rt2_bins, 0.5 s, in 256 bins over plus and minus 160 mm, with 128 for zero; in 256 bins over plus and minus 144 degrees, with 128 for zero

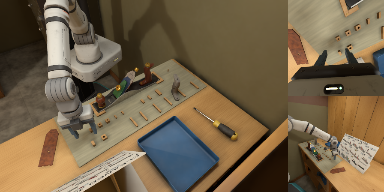R 504 -419 876, 14 1 -99, 65 75 10, 59. Camera 894 -594 1510, -38 54 -75, 81 58 1

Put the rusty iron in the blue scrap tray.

0 54 70 113 128 133 123 117
